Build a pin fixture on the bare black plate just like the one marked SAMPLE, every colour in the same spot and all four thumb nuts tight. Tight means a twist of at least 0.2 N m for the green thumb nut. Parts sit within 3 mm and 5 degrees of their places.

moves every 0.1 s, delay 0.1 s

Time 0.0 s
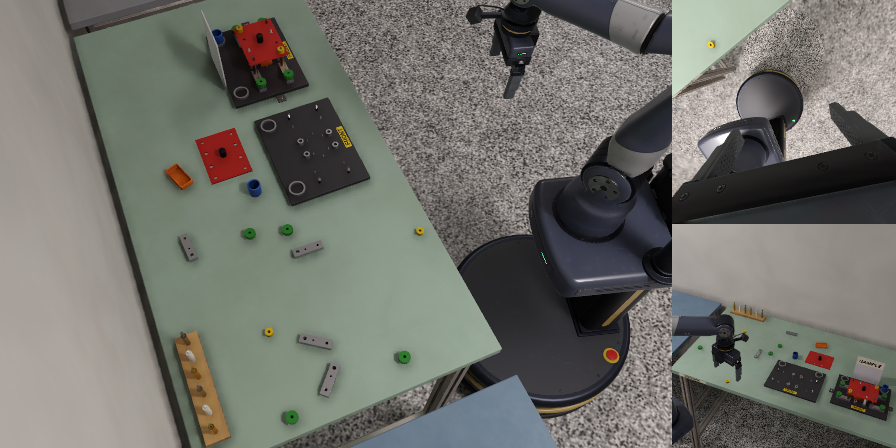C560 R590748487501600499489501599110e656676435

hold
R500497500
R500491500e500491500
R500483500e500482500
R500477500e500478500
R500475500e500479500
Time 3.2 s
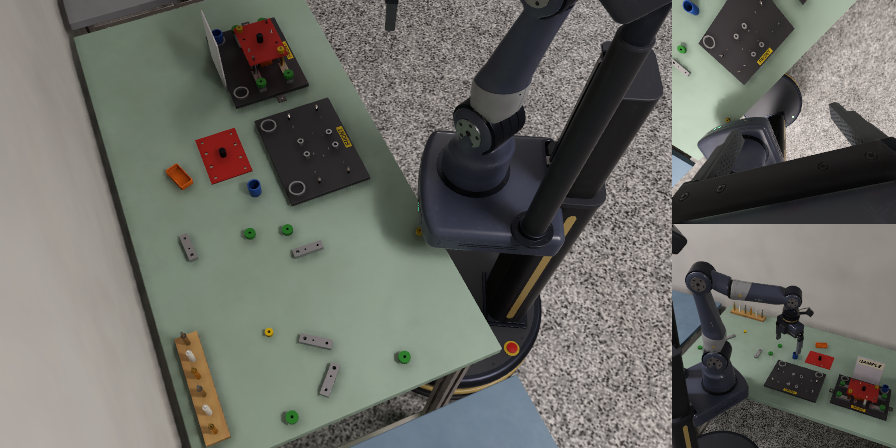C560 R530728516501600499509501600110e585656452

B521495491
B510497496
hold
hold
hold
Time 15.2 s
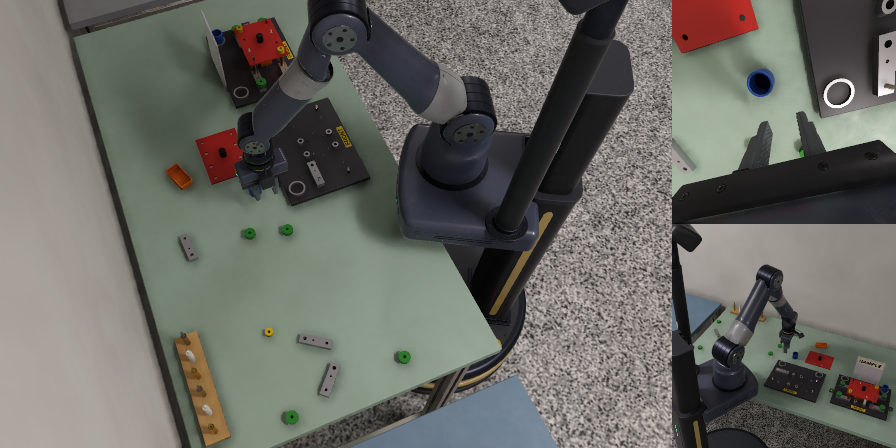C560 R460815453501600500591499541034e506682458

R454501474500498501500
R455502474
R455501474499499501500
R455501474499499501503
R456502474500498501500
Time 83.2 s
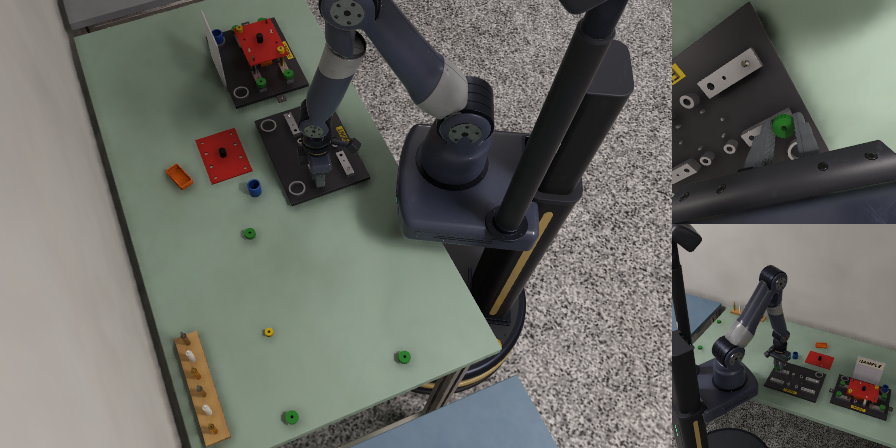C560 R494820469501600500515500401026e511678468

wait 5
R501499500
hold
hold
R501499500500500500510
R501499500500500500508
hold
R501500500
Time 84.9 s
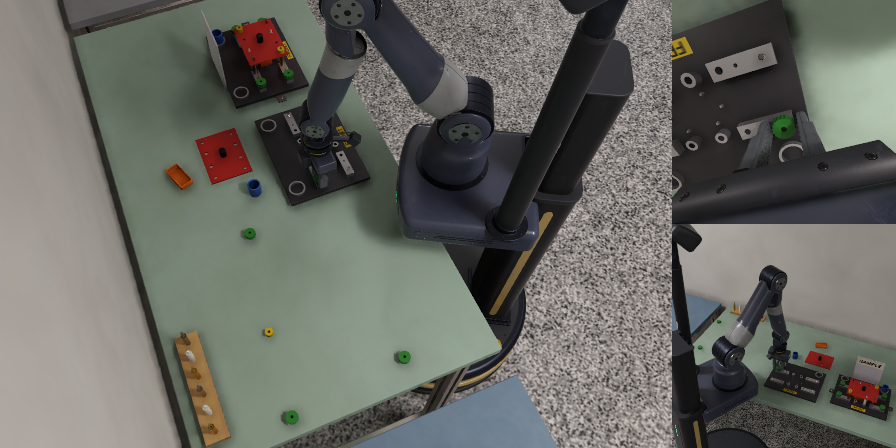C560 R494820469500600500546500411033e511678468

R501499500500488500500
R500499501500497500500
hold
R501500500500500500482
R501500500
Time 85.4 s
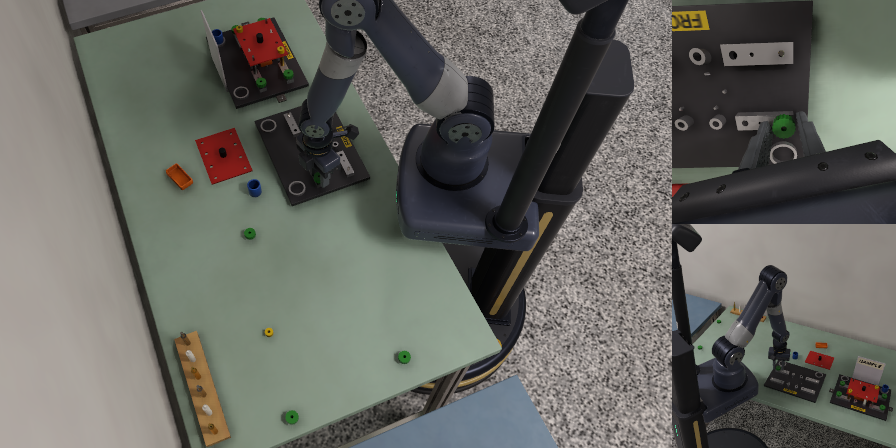C560 R494820469501600500561500421033e511677468

hold
hold
R501500500500508500500
R501500500500522500500
R501500500499532500500
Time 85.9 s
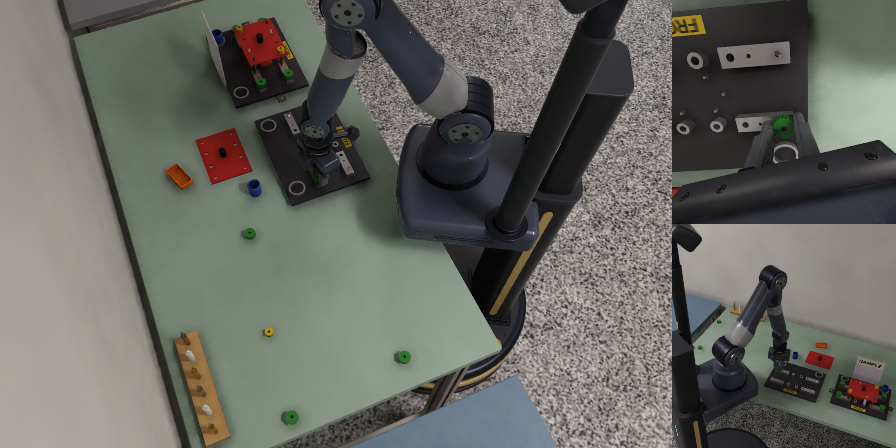C560 R494820469501600500554500416025e511678468

R501500500499535500500
R501500500500527500500
R501500500500513500500
hold
hold
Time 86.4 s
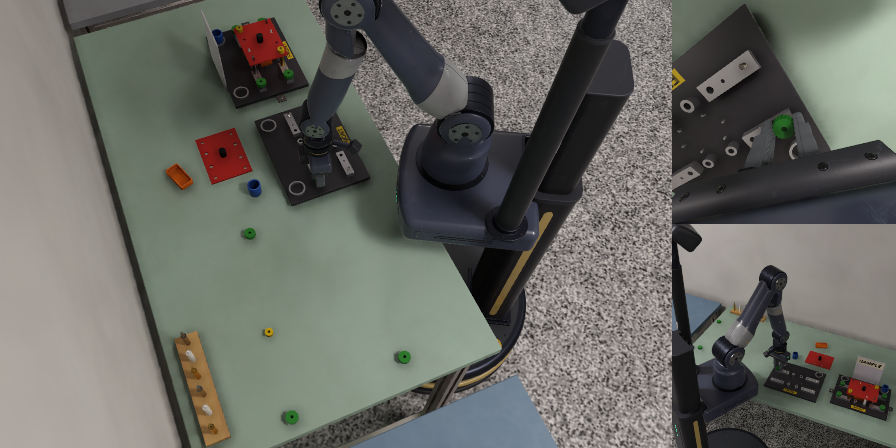C560 R494820469501600500513500401025e511678468

R501499500500500500510
R501499500500500500509
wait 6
R500500500
hold
hold
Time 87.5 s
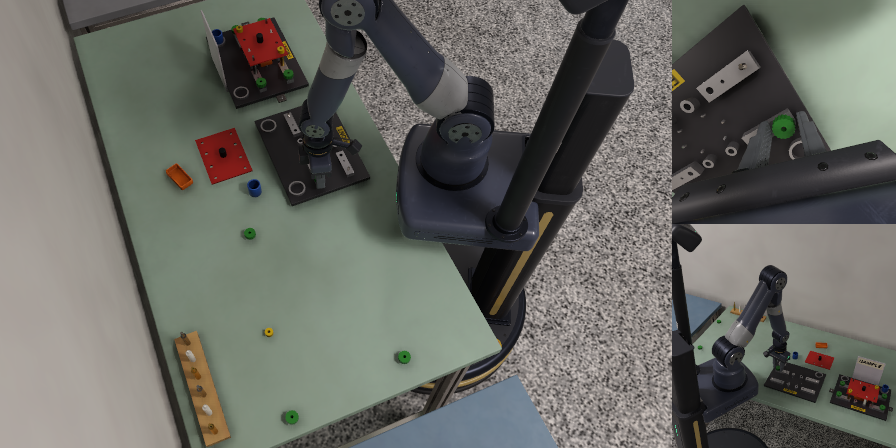C560 R494820469501600500513500401034e511678468

hold
R498487498500496500500
R495475495500489500500
R488478489500474500500
R480488484500461500503
R477496481501456500500
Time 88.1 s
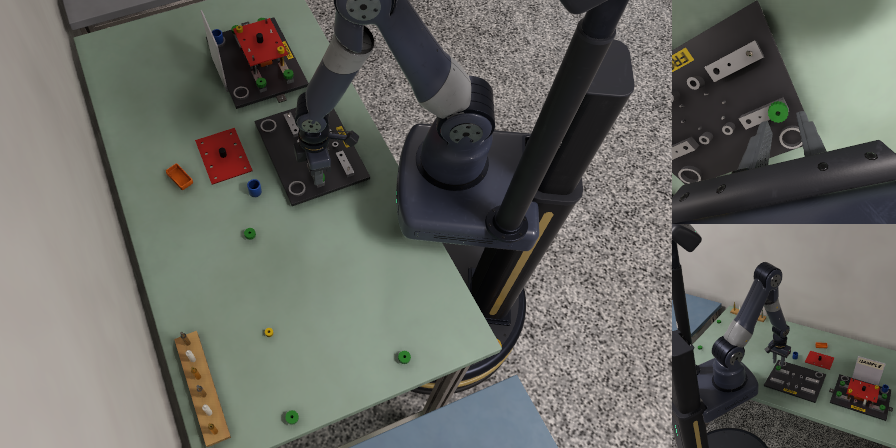C560 R491812466500600500534500406034e517673466

R477500480501454500500
R477502480500453500500
R477503481500454500500
R477503481500455500500
R477503481500454500500
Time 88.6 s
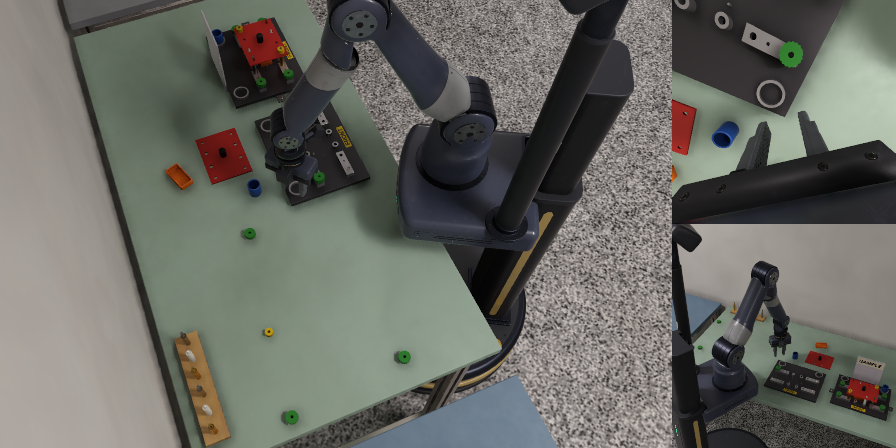C560 R478812455500600501593500464037e513676458

R478503481499454500500
R477503481499454500503
R477503481500454501500
R478503481500455501500
R477503480500454500500
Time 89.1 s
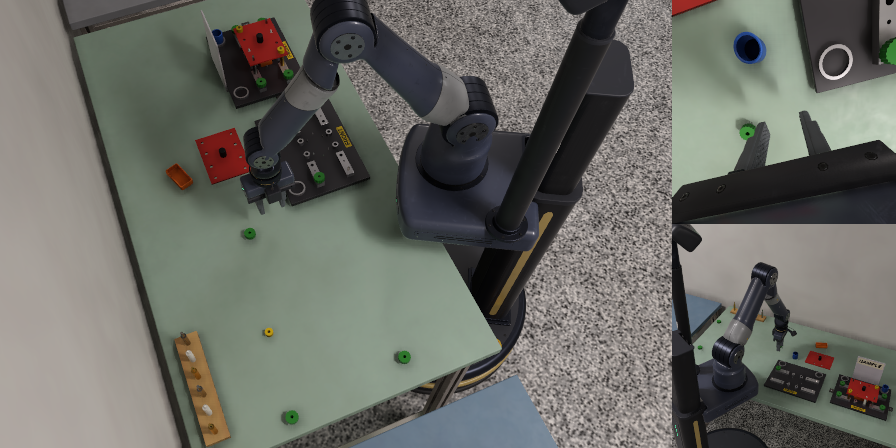C560 R466815444500600500587500549040e507681452

R478505481500455500500
R480510483500459500500
R484513487500467500500
R491509492500480500500
hold
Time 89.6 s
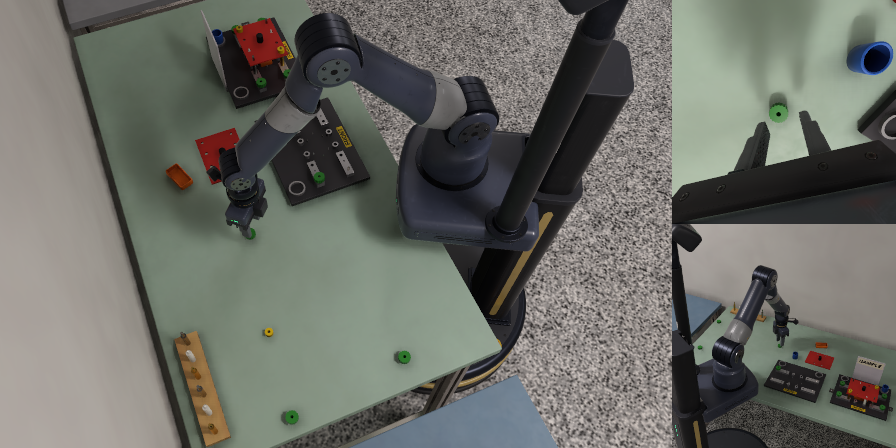C560 R454819434500600500527500596040e501690446

hold
R501499501
hold
hold
R501499501
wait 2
R501507502
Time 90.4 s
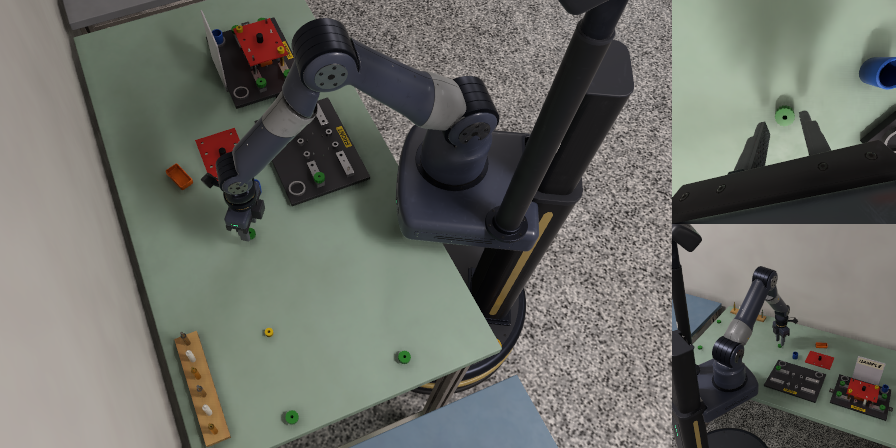C560 R454820433500600500522500598040e500691446

R502515502499500500493
R501516501
R501512501500500500500
R501506501
hold
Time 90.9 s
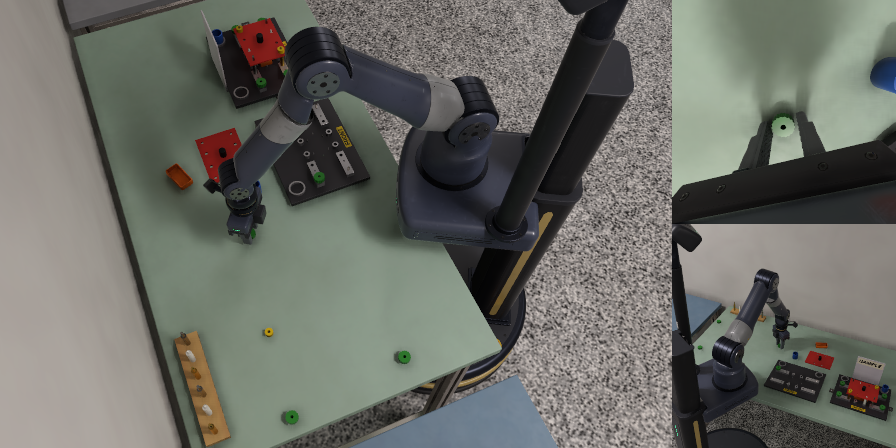C560 R454827434501600500522500598033e497695445

hold
R501500501500500500486
hold
hold
R501499500
hold
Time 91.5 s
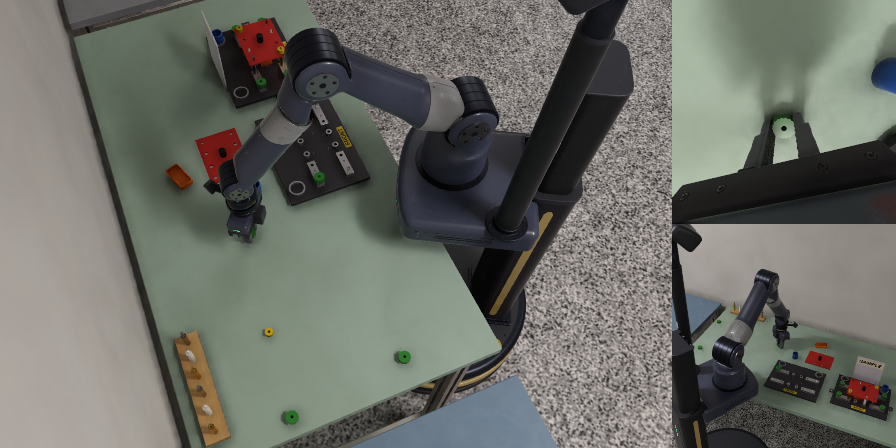C560 R454827434501600500522500598025e496695445

hold
hold
R502484507500495500500
R504470515500488500500
R509470529500476500500
R512479541501464500500
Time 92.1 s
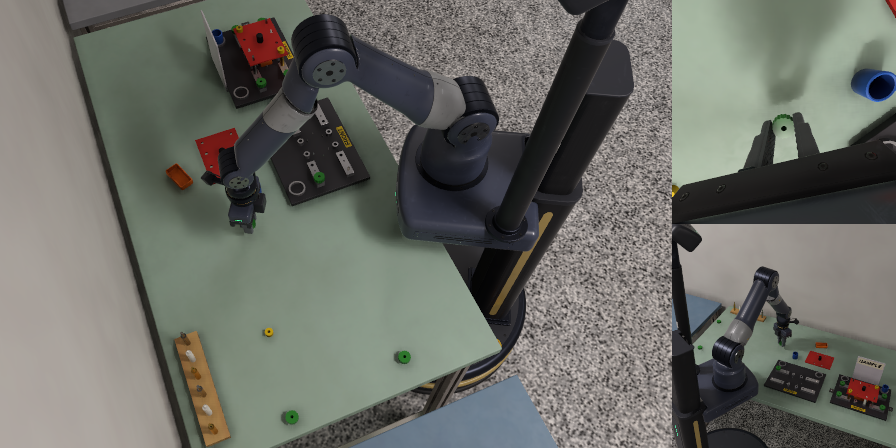C560 R455819438500600500508500600025e500690448

R513487550501457500500
R513492552501455500500
R514495552501455500500
R514495551501454500500
R514495552501454500500
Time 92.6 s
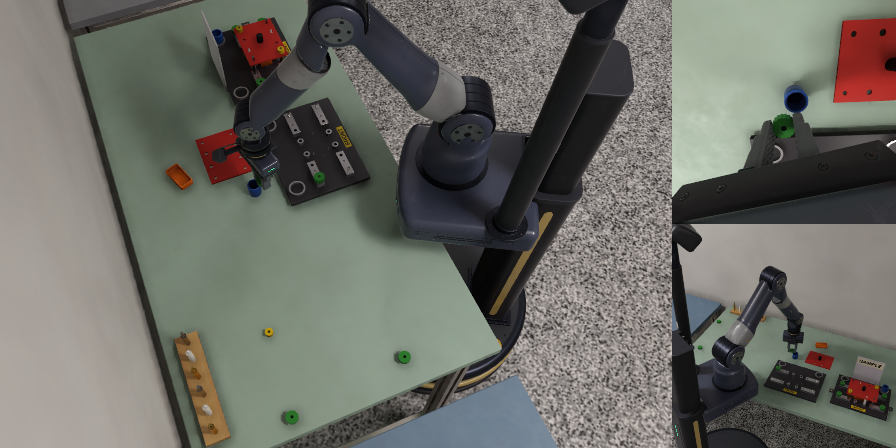C560 R461813465500600500433500574025e505682463

R514495552501454500500
R513495551501454500500
R513496551501455500500
R514496552501454500500
R514495551501455500500
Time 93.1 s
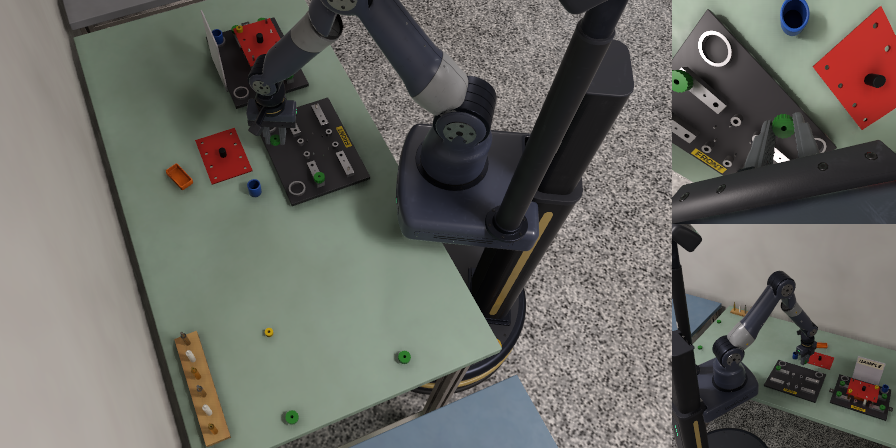C560 R467811494500600500400500496025e510680480

R513497549501456500500
R512500547501458500500
R510510537501467499500
R507517524501478500500
R503512511501488500500
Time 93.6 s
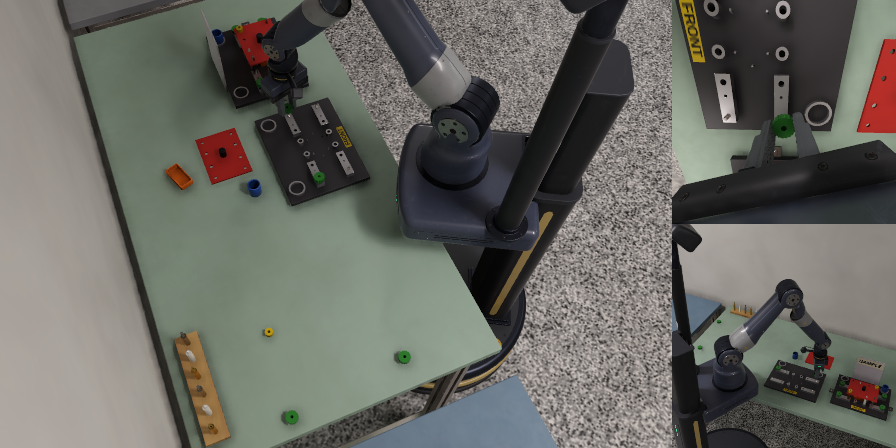C560 R473813517500600499427500431025e514682494

R501503503
hold
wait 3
R500500499
hold
hold
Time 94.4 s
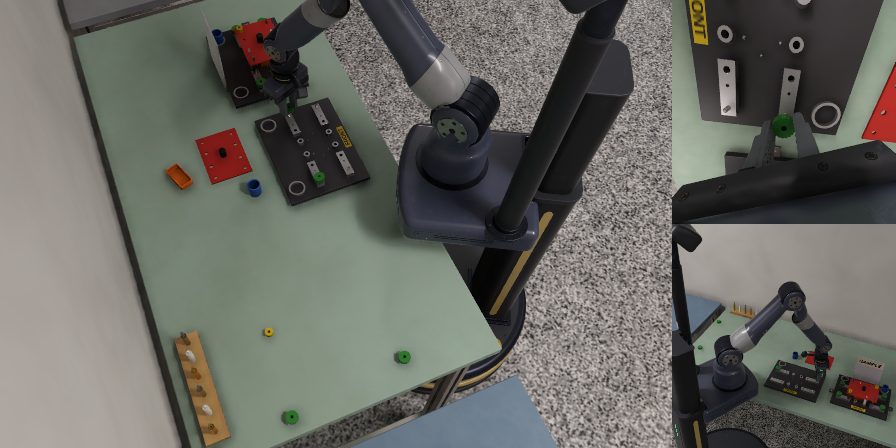C560 R473815519500600500432500427025e513684497

hold
R500501499
R500503498
R500505499
R501506500
R501506500499500500500
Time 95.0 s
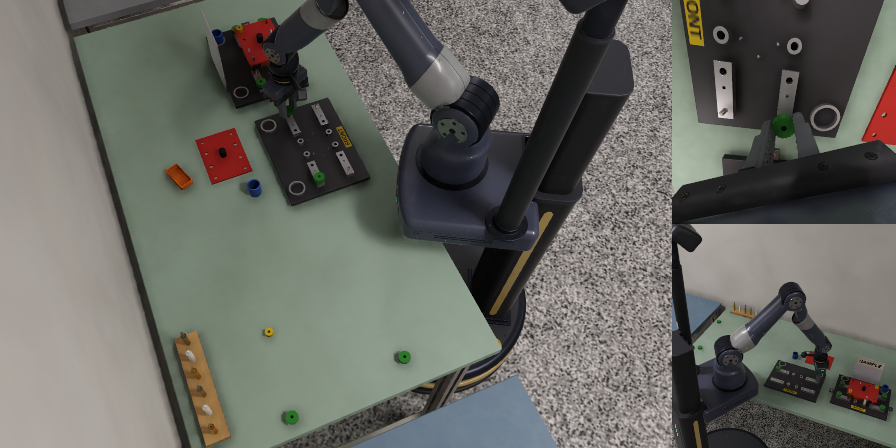C560 R473817518500600500432500427025e512685497

R501505500
R501503500
hold
hold
hold
R501500500500523500500
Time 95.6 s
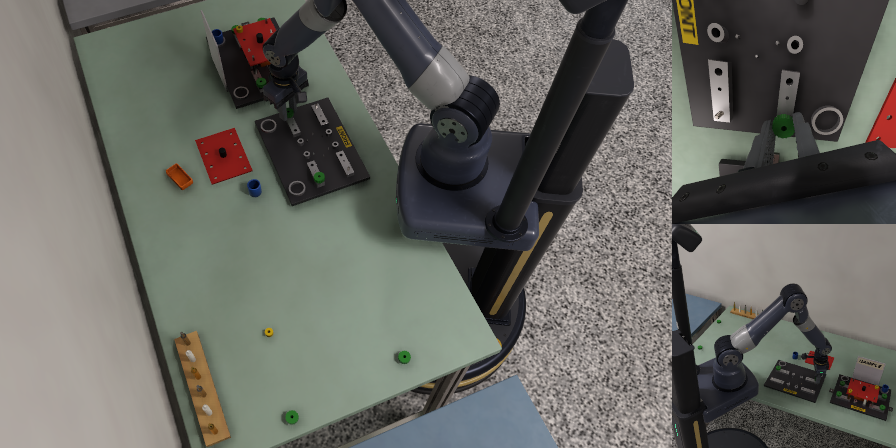C560 R473819519500600499432499427025e511687498

R501500499500546499500
R501500499500555499500
R501500499500555500500
R501500499500555500500
R501500499500555500500
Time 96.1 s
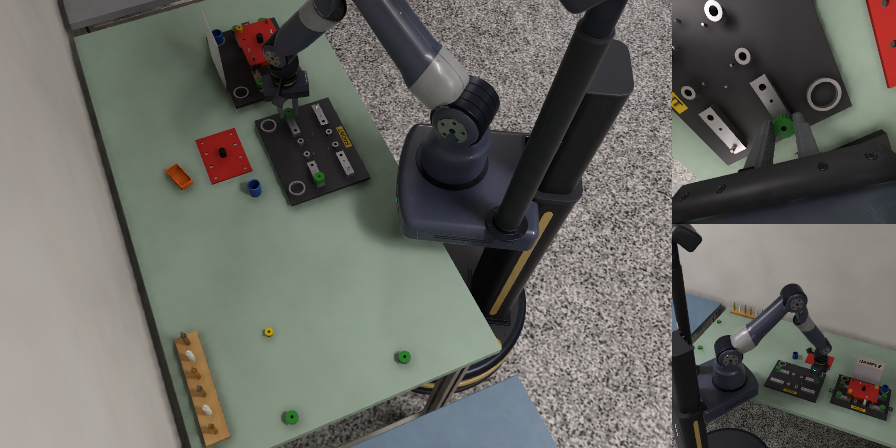C560 R473819519500600500400500493025e510687498

R501500499500555500500
R501500499500555500500
R501500499500554500500
R501500499500554500500
R501500499500555501500
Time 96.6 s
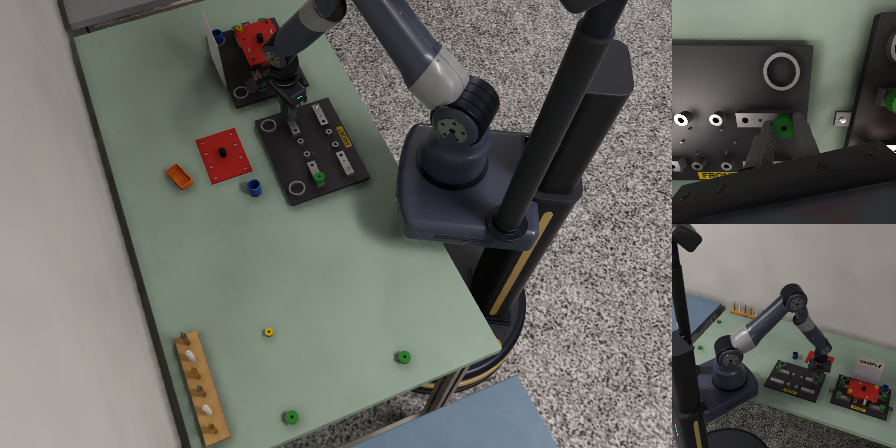C560 R473819519501600500444500583025e510687498

R500500499500556501500
R500500499499555500500
R500500499499555500500
R500500499500555501500
R500500499500555501500
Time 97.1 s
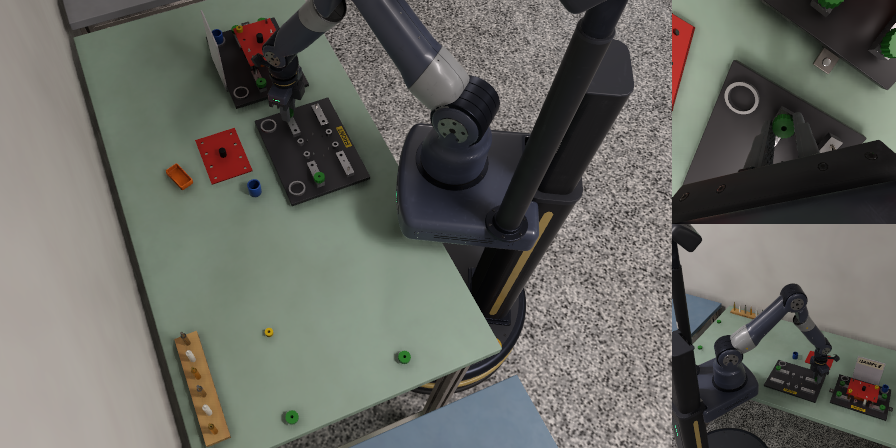C560 R473819518501600500543500590025e510687498

R500500499499554501500
R500500499499555500500
R500500499500555500500
R500500499500555501500
R500500500500555501500
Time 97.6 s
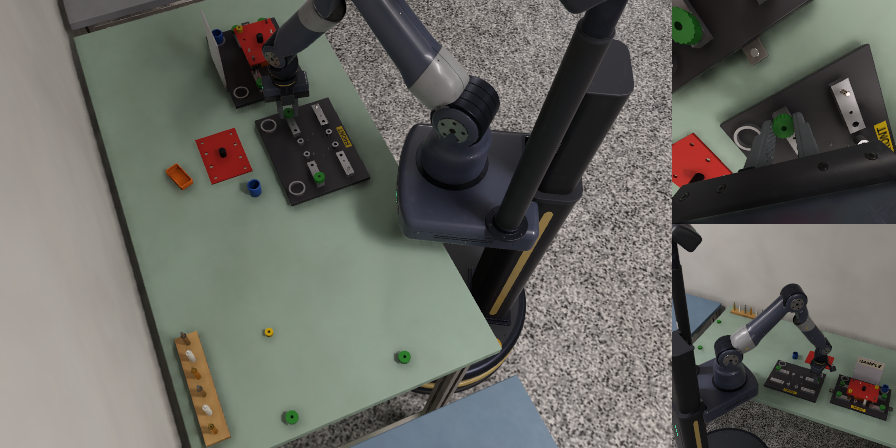C560 R473819518501600500600499508025e510687497

R500500500500555501500
R500500500500555501500
R500500500500555501500
R500500500500554500500
R500500500500554500500
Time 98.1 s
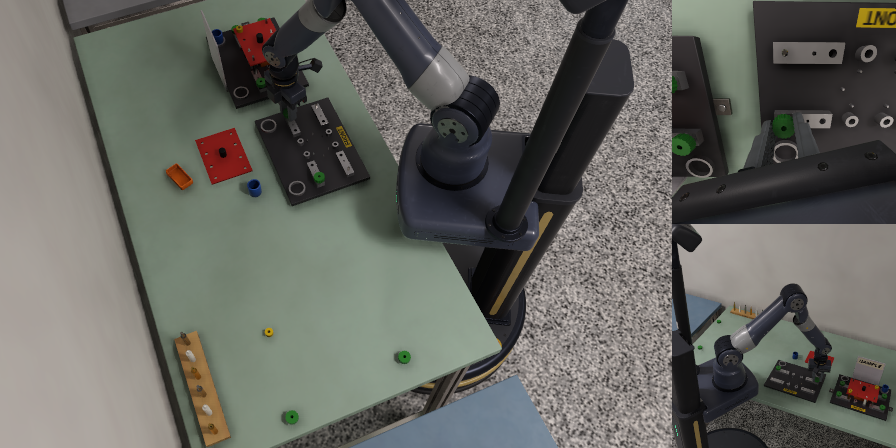C560 R473819518501600500556500417025e510687498

R501500500500555501500
R501500500500552501500
R501500500500532500500
hold
hold
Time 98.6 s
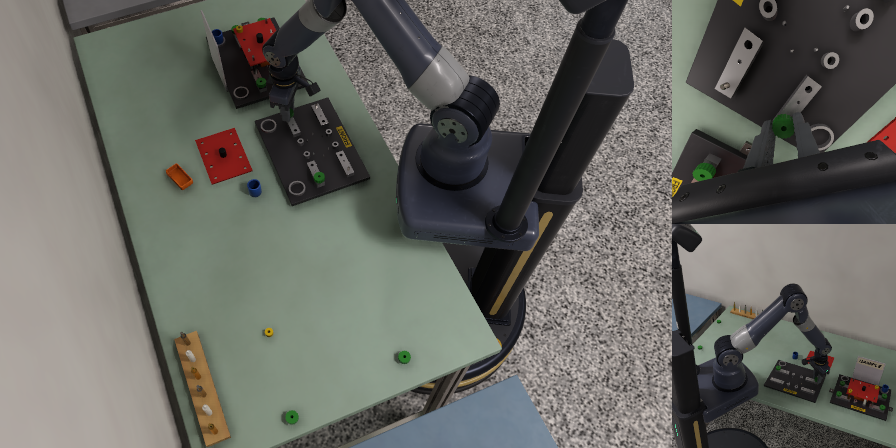C560 R473819519500600500470500405025e510687498

R501500500500500500500
R501500500500500500510
R501500500500500500508
hold
hold
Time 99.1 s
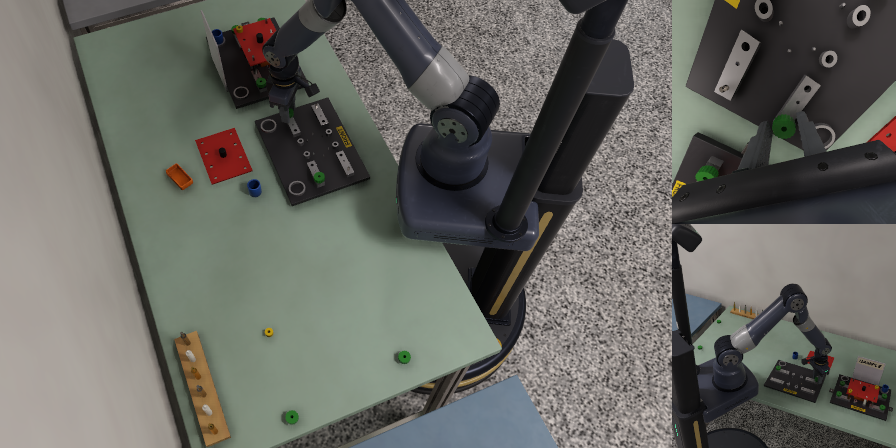C560 R473820519501600500470500405033e510687498

R500499499500496500500
R500499499500477500500
R501499500500457500500
R501499500500447500500
R501500500500445500500
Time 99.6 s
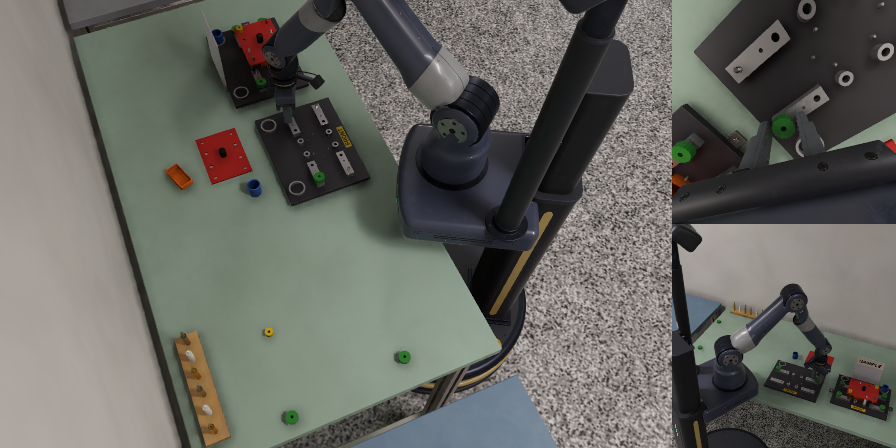C560 R473820518501600500514500401033e510687498

R501500500500445500500
R501499500500445500500
R501499500500445500500
R500500500500445500500
R500500500500445500500
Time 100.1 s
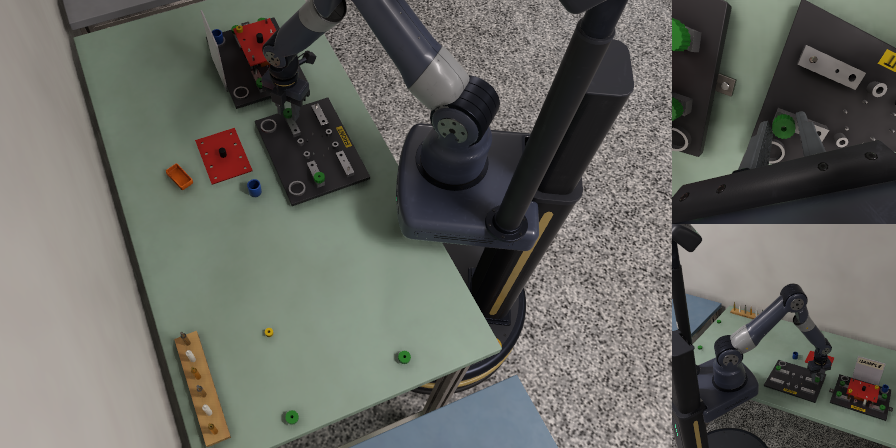C560 R473820519501600500593499462033e510687498

R501499500500445500500
R501499499500445500500
R501499499500446500500
R501500500500445500500
R501500500500444500500
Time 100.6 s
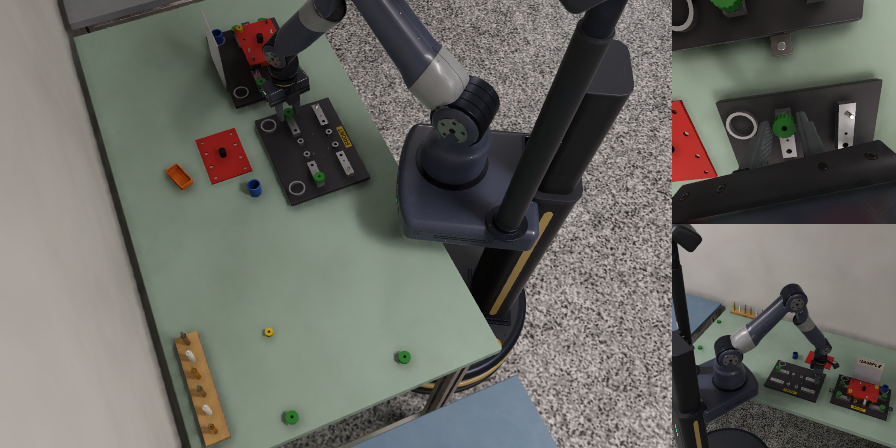C560 R473820518500600499572500569033e510687498

R500499500500445500500
R500499500500445500500
R501500500501446500500
R501500500501445500500
R501499500500445500500
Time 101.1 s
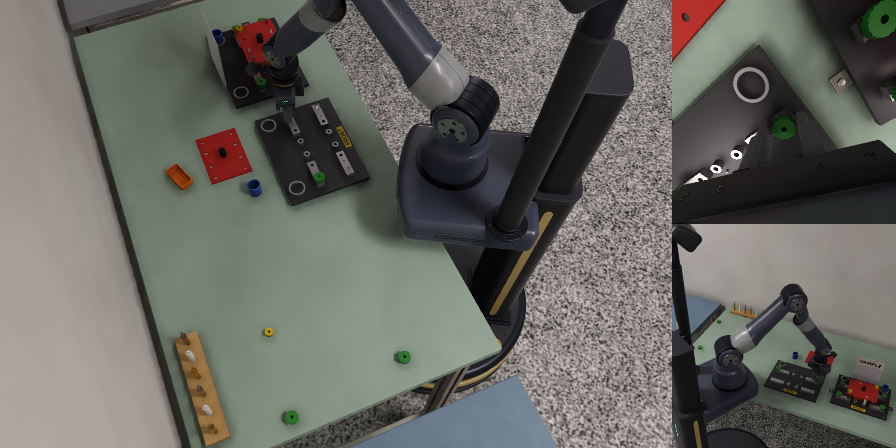C560 R473820518501600500487500599033e510687498

R501499500500445500500
R501499500500445500500
R501499499500445500500
R500500500500445500500
R501500500500446500500
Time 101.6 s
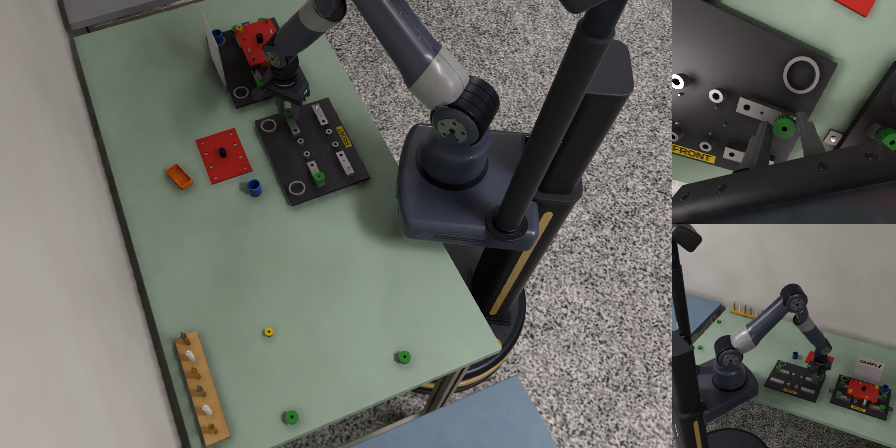C560 R473819518501600499408501539033e510687498

R501500500500445500500
R501499500500445500500
R501499500500445500500
R501499500500449501500
R500499500500469501500
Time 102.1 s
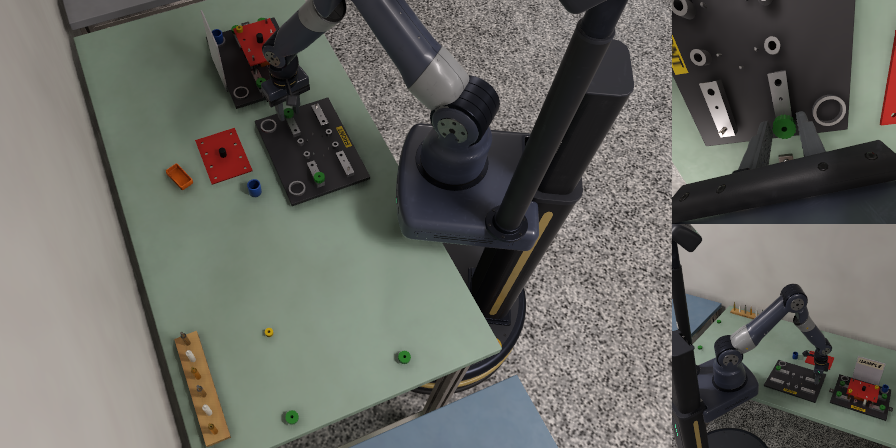C560 R473820518501600499420500440033e510687498

R500500500501489500500
R501500499
R501500499500500500487
R501499500
hold
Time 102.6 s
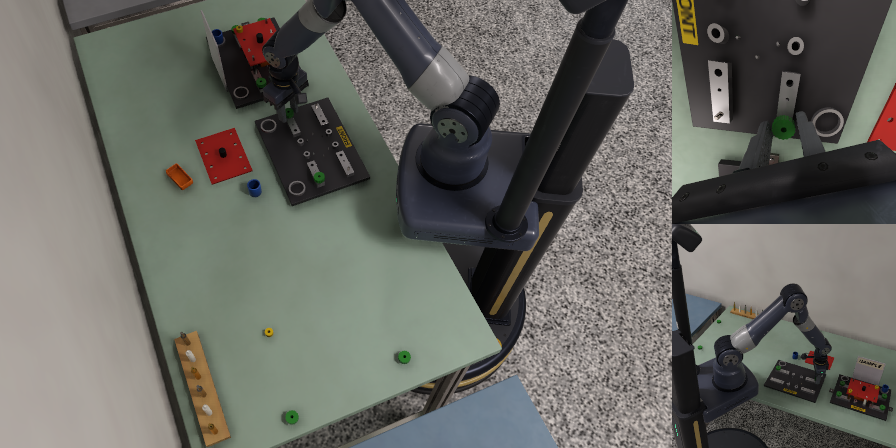C560 R473820518501600500433500426028e510687498

hold
R501499500500504500500
R501499500500523500500
R501499500500544500500
R501499500500553500500
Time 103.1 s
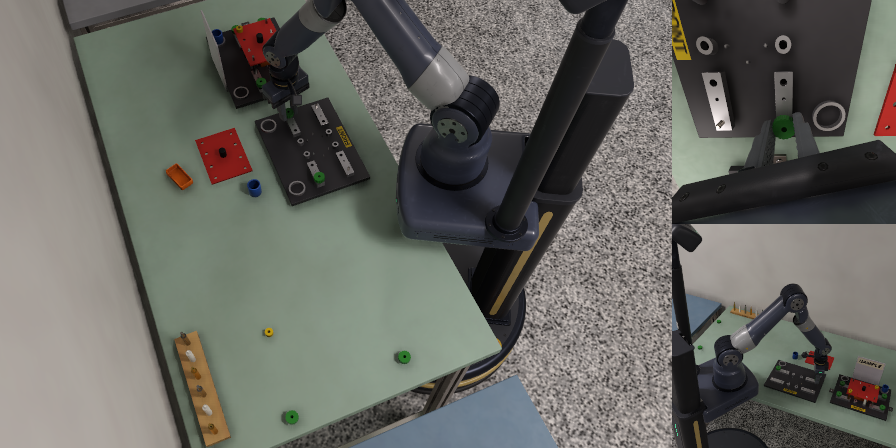C560 R473820518500600500417500444025e510687498

R501499500500555500500
R501499500500554500500
R501499500500555500500
R501499500500555500500
R501499500500555500500
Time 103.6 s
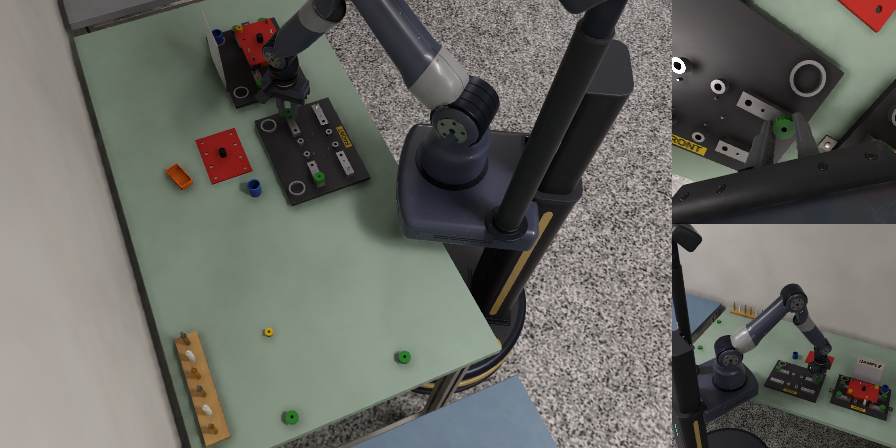C560 R473820518501600500410501544025e510687498

R501499500500554500500
R501499500500555500500
R501499500500556501500
R501499500500555501500
R501499500499555500500
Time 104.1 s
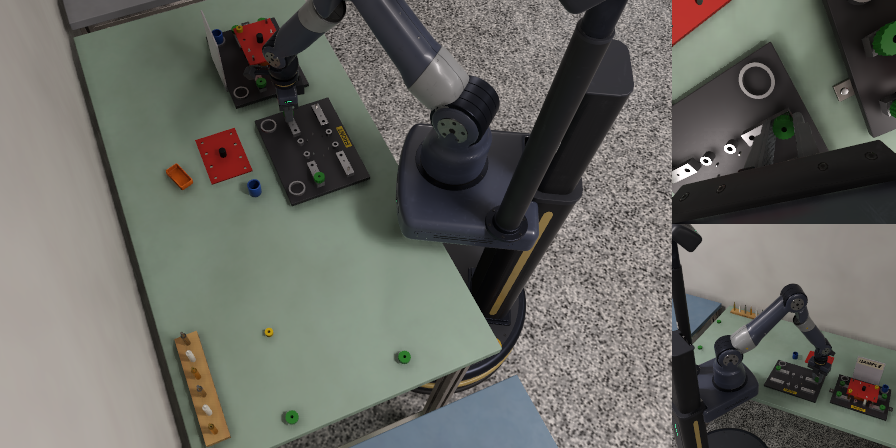C560 R473820519500600500503500600025e510687498

R501499499499555500500
R501499499500554500500
R501499499500555500500
R501499499500555501500
R501499499500555501500
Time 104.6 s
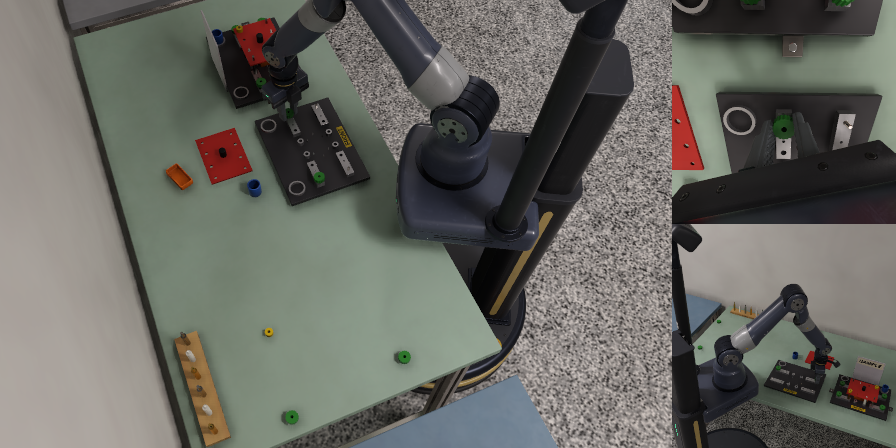C560 R473820519501600500583500556025e510687498

R501499499500554500500
R501499499499555500500
R501499499500554501500
R501499499500554500500
R501499499500555500500
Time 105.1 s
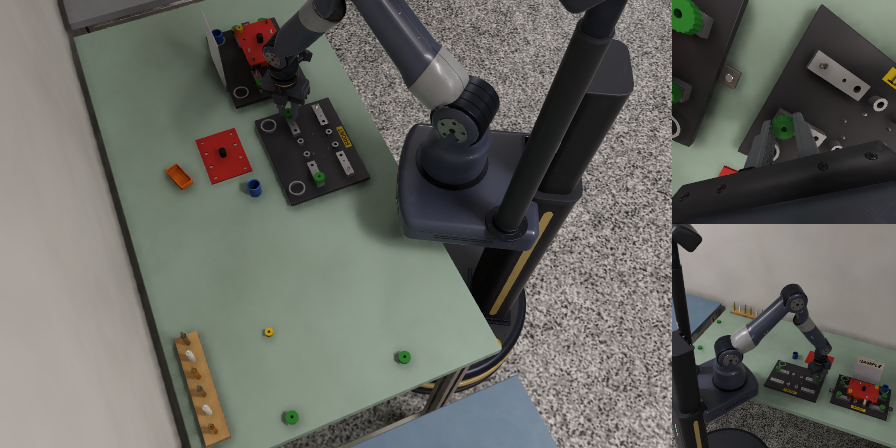C560 R473820519501600500590499457025e510687498

R501499499500556501500
R501499499500555501500
R501499499500555500500
R500499499500555500500
R500499499500552500500
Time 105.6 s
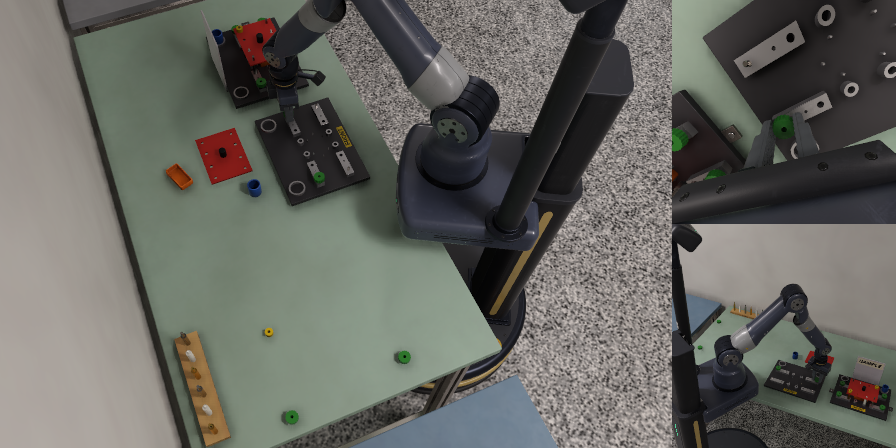C560 R473820519501600500498500400025e510687498

R500499499500532501500
R500499500500512501500
hold
hold
R501499500500499500510
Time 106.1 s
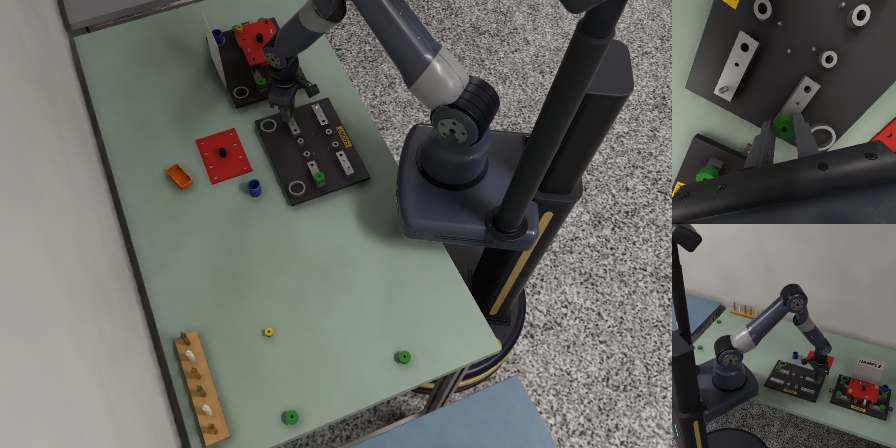C560 R473820518500600500469500405025e510687498

R500499500500499500508
hold
hold
R501500499500496500500
R501500499500477500500
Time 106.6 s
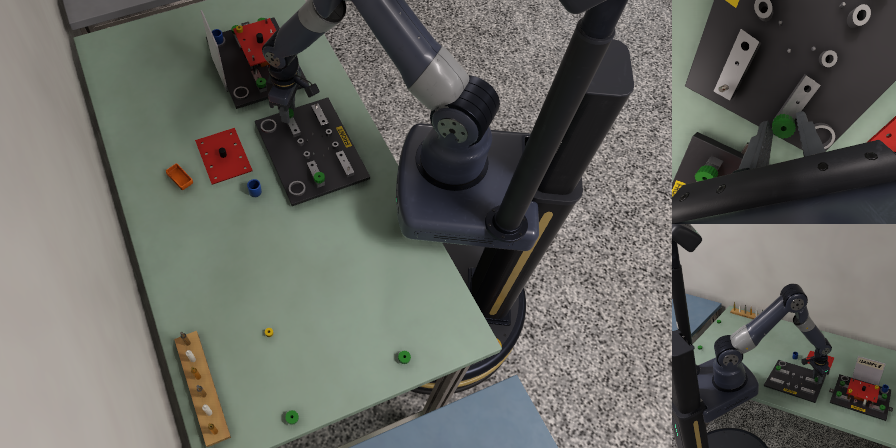C560 R473820519501600500471500404033e510687498

R501499500500457500500
R501499500500447500500
R501499500500445500500
R501500500500446500500
R501500500500445500500
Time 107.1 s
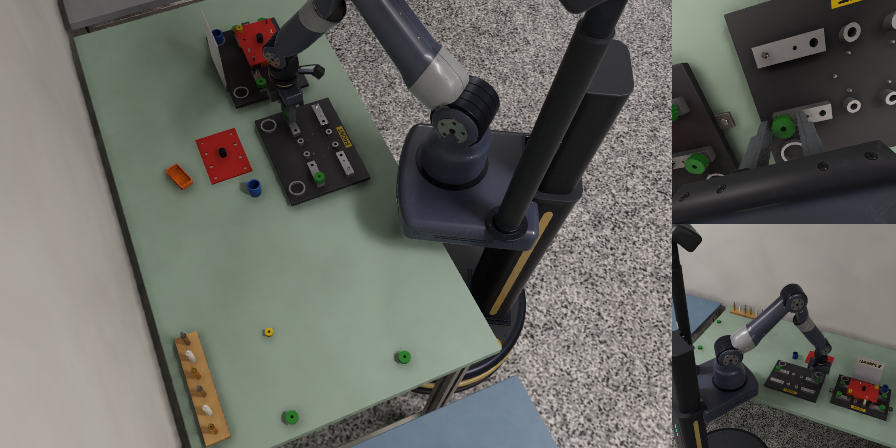C560 R473820518500600500553500415033e510687498

R501499500500444500500
R501499500500445500500
R501499500500445500500
R500500500500445500500
R500500500500445500500
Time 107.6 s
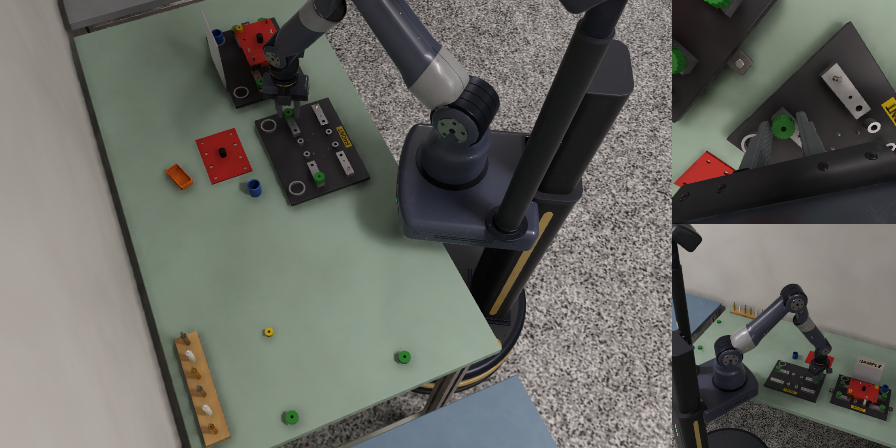C560 R473820518500600500600500503033e510687498

R501499499500445500500
R501499499500445500500
R501499500500445500500
R501500500500446500500
R501500500501446500500
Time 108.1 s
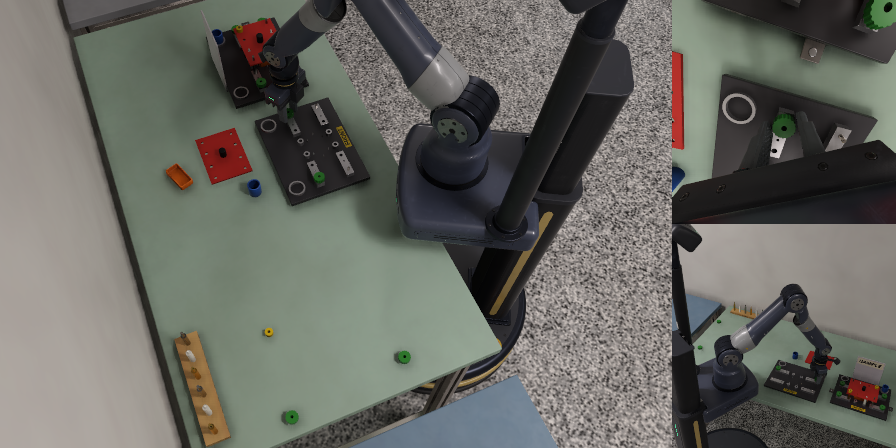C560 R473820518500600499547500588033e510687498

R501500500501446500500
R500499500500444500500
R500499500500445500500
R501499500500445500500
R501499500500445500500
